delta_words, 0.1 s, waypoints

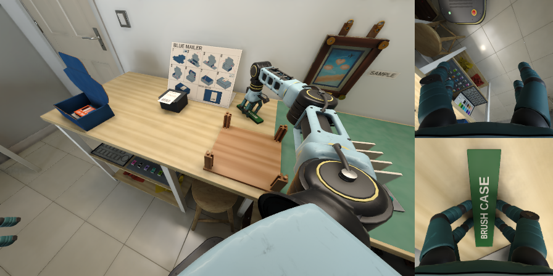R 232 458 625, 0 100 0, -88 0 -48, 35, tips 19 -25 130, 19 26 131, -19 26 131, -19 -25 131. L -426 314 10, 8 99 6, -80 10 -58, 112, tips 19 66 131, 19 -66 131, -19 -66 131, -19 66 131. Base. Head -36 47. Camera 1274, 0 73 68, 100 0 0

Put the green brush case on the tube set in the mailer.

R left 1 up 23 near 2 close 15t500508498i500487497m500487497r500512497 L left 1 tipaway 0t500500500i500500500m500500499r500500500 B500499500 E504501
